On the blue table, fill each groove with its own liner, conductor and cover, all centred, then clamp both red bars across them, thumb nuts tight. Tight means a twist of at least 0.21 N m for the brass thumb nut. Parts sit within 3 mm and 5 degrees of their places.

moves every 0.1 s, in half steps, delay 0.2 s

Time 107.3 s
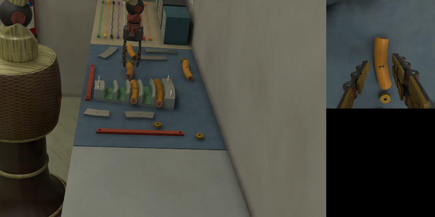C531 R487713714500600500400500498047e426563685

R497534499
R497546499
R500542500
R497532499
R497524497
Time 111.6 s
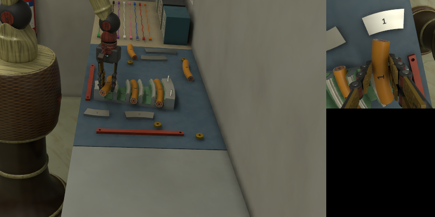C531 R467707637500600500402500518032e409551649

hold
R497502499
R496514500
R492530501
R494538500
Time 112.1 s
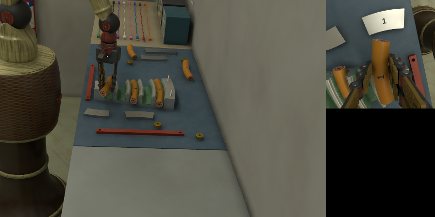C531 R467708637501600500402501518032e410551649

R496538501
R501534502500500500500
R499526503506500500500
R497516499516500498500
R496508495525500497500
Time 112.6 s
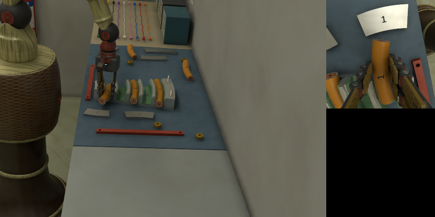C531 R466718638500600500402500518032e418556647

R497506491528500496500
R497506493522500496510
R499500496512500498508
R498498501
hold
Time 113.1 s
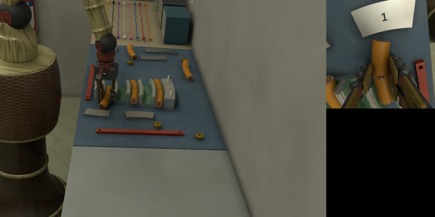C531 R466722637502598518402498518032e420561640

hold
hold
R496498489500504500500
R494502472501510502500
R493504469501512502480
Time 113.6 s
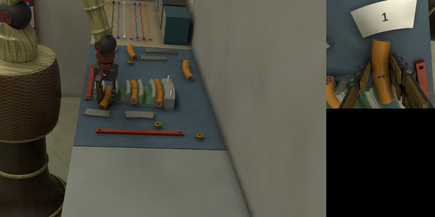C531 R466722637502598519402498518040e420561639

R495502481501508502500
hold
hold
hold
hold
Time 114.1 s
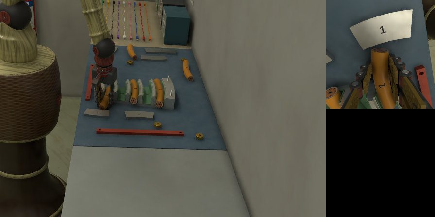C531 R465723632502598520403497524032e421562636

R499490503499500498500
R500476504498500494500
R499470509500500494500e483480511
R500474511500496496500
R501484515502494499500
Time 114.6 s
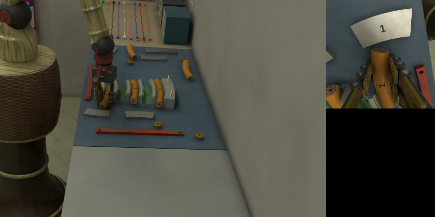C531 R465722633504598518403499524031e419561637

R503492514502494499500
R504492516502494499500
R500492517504494499500
R500494513498494501500
R498498505486498503500
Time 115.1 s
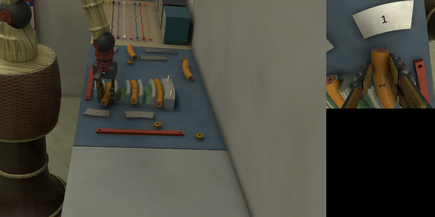C531 R466720636504598518402500520031e418559639

R499500503476498505500
R499500503474500505500
R501502504480500503510
R501500502490500502509
hold
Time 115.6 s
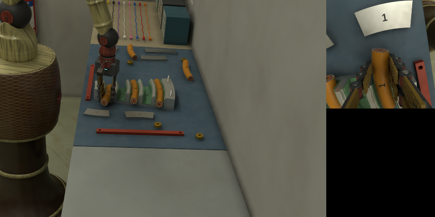C531 R466721638500600503402500518031e421558645

R497498499500500500500
hold
hold
hold
hold
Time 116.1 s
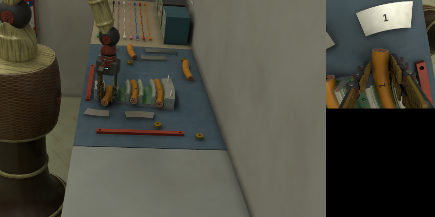C531 R467721638500600500402500517040e422558647

R489488470500514500500
R480480441500524500500
R476482424502520499500
R479490427
R500496455
R520498486
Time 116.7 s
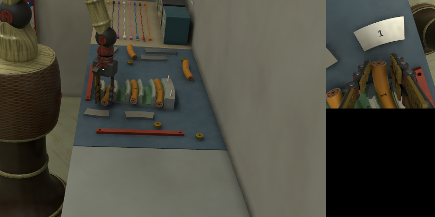C531 R464719629500600500404500528040e419556642

R523498511496498501500
R513498519498496501500
R506496521499494498500
R504496522499492498500
R503496520500492500500
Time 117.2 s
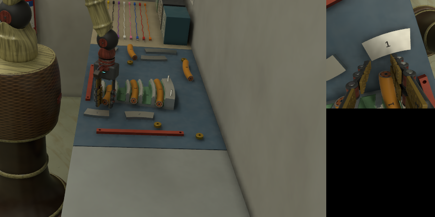C531 R467719625500600500404500528040e420557640

R506498521500492500500
R506498521500492500500
R504498522500492500500
R504496522502492499500
R503498520502492499500
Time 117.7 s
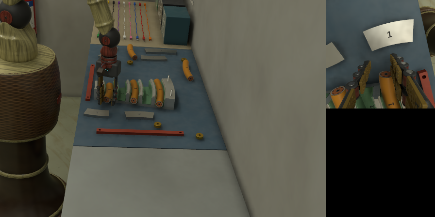C531 R468719630500600499402500520041e421557643

R502498516502494499500
R500498513500494500500
R499496503
R498492494
R495468491
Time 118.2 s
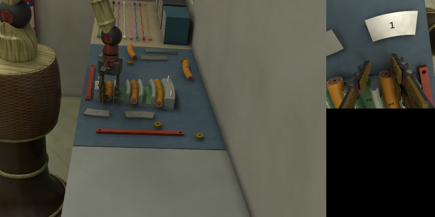C531 R469719634500600500401500514040e422557645

R492444495501502497500
R485434499499504498500
R475442503500504500500
R482464503
R491486499501502502500
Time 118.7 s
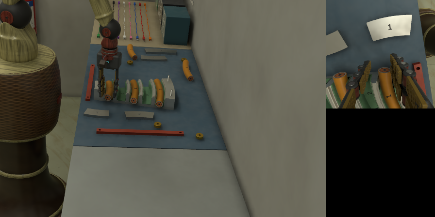C531 R468710634501600500401501515040e414552646

R499500498
hold
hold
hold
hold
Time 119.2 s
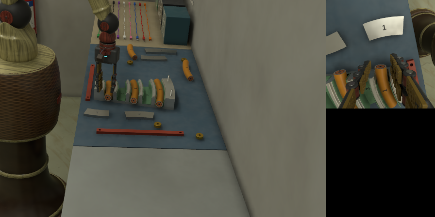C531 R466706634500600500401500517040e410550647

R498496501
R498496501
hold
hold
R497476510500496500500
R495458526500492500500
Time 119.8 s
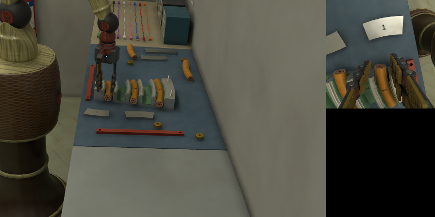C531 R465706634500600500401500517040e410549647

R492458559499482498500
R487476590500472500500
R488488607502464499500
R488494611503462501500
R487498609503462501500
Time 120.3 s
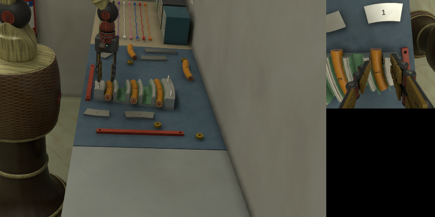C531 R464699650501600499400501498040e402546655

R487500607502462499500
R486508601502464499500
R486516588503470501500
R490528559504480500500
R496534529504490500500
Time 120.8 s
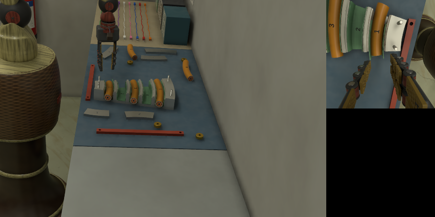C531 R461700675501600498405500470040e401545663

R496526508
R498510501502498499500
hold
hold
hold
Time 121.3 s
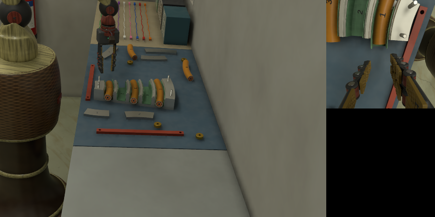C531 R461706681500600499407500463040e407549667

hold
hold
R500498496
hold
hold
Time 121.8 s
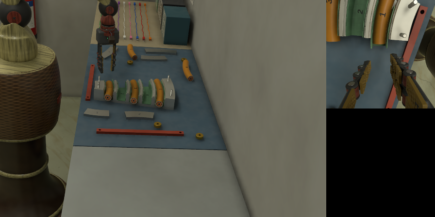C531 R461706681501600500407500463040e406548667

hold
R502518499500502500500
R504538500500506500500
R502550499
R502546499502502499500
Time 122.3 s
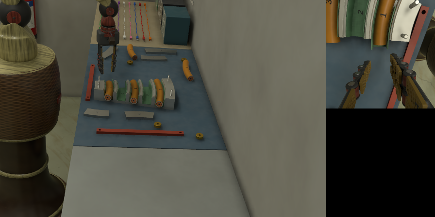C531 R461708681500600500407500464040e408549667

R495540498
R497530497
R497514499
hold
hold
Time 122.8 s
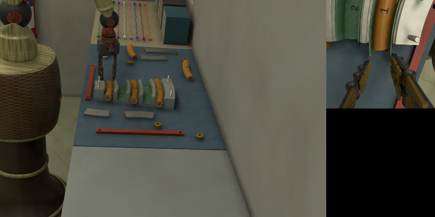C531 R462719681500600500406500466040e418556669

R497498497500500500487
hold
R499498498
hold
hold
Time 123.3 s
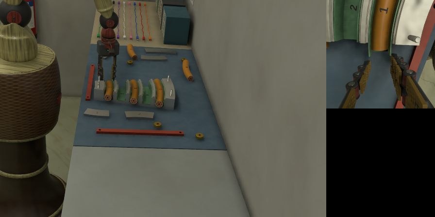C531 R462720681500600500406500466040e418556670

hold
hold
hold
R500496494500502500500
R506496476500508500500
R512498459500514500500
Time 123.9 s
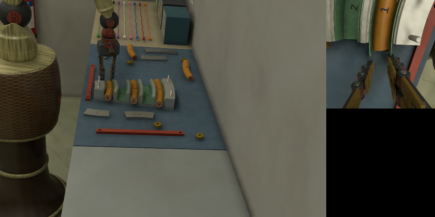C531 R462720681500600500406500466027e418556670

R513498461500512500500
R507498474500508500513
hold
hold
hold
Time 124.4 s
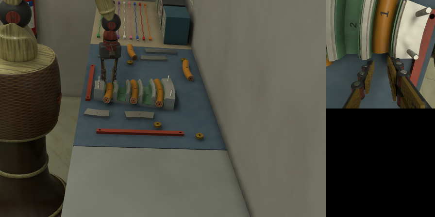C531 R464720675500600501404500474027e420557666

hold
hold
hold
hold
hold
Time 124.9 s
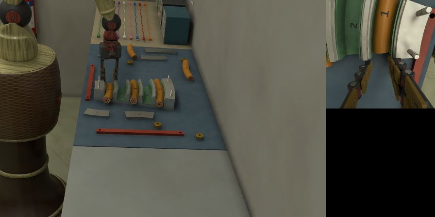C531 R465720675500600501403500474039e420557666

R496496500
R493494505
R493478505
R496458506
R496444508500494500500
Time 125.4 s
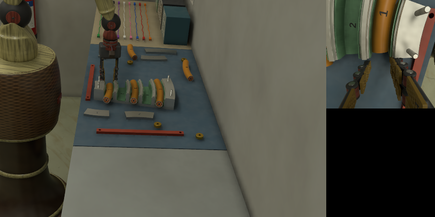C531 R464719675500600500403500474040e419556666

R494440513500488500500
R491450516500488500500
R490462519500490500500
R493478511
R497490503
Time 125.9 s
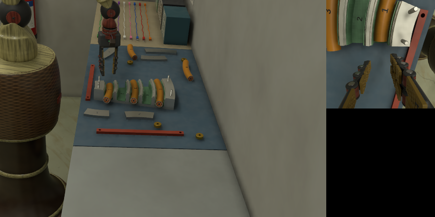C531 R462707678500600500405500468040e409550666

hold
hold
hold
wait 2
R497496499
hold
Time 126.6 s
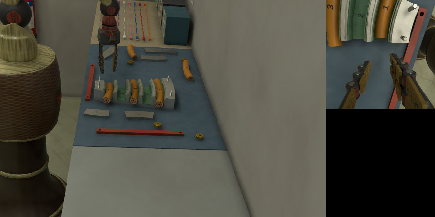C531 R462705680500600500406500466040e407549666

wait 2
R498478484500504500500
R499460462500510500500
R501460429502520499500
R502478401500530500500
R504492385500538500500
R505496383498542501500
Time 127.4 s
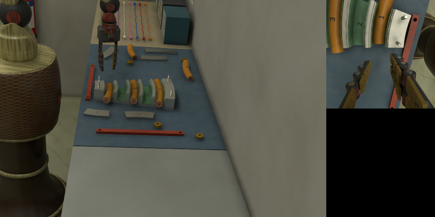C531 R462699670500600501403500475040e402546660

R504498383498544501500
R504500383498542501500
R501506389498538501500
R501514399496532500500
R502526431496522500500
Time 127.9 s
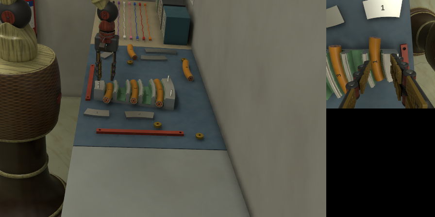C531 R464699644500600502400500508040e403546652

R501534461496512501500
R499526485
R499510496497502499500
hold
hold
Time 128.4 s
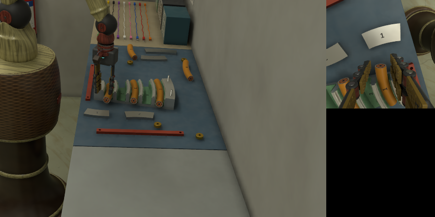C531 R464705628500600501403499524040e409550645

hold
hold
hold
R501498502
hold
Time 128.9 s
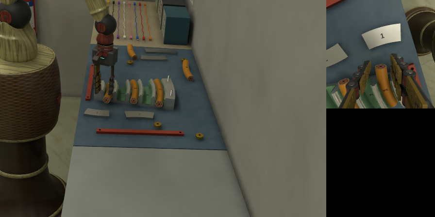C531 R464706628500600500403500525040e409550645

hold
hold
R507514497500498500500
R518532496500494500500
R514546497
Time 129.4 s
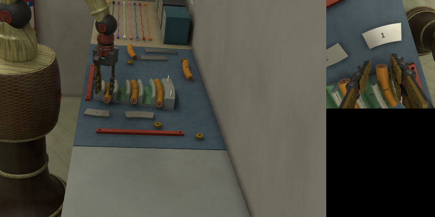C531 R465706629500600500403500525040e409550645

R506546500
R498540501
R496530501
R499514509499498498500
R503504518499494498500
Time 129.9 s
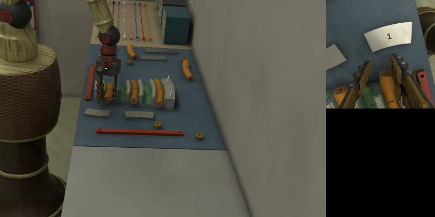C531 R468717628500600500403500522040e419556642

R503498520499494498500
R503498518500494500500
R502498516500494500500
R502498516500494500500
R501496515500494500500
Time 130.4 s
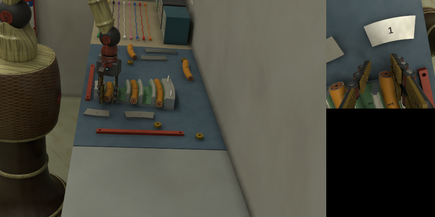C531 R468719632500600500402500518040e421557644

R500496511
R501496502
R497492493
R495470493
R492444496
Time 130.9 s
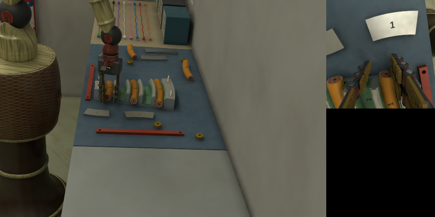C531 R469718634500600500401500514040e421557645

R485432499500502500500
R475442501500504500500
R481466501
hold
hold
